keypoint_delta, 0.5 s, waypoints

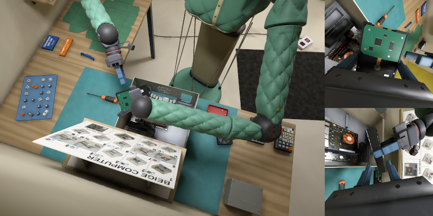R -186 821 451, 26 59 -76, 6 -80 -60, 42. L -135 871 383, -26 81 52, -27 -58 77, 101. Base. Camera 1138, -1 93 36, 100 1 0

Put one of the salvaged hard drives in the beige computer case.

R503506493501499499501498500 L501498500505503495497493511 B500500501
